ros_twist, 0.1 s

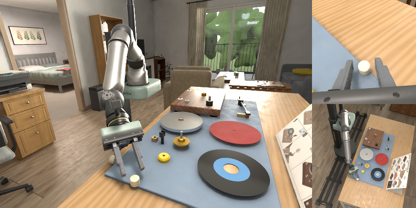R 449 -712 49, 63 -53 -57, -64 -77 0, 38. Base. Camera 665 -998 343, -42 85 -33, 90 43 -4

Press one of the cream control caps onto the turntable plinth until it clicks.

twist: {linear: {x: 0.015, y: -0.018, z: -0.044}, angular: {x: 0.00, y: 0.00, z: 0.00}}
gripper: {position: 0.038}
cmd_vel: {linear: {x: 0.000, y: 0.000}, angular: {z: 0.00}}
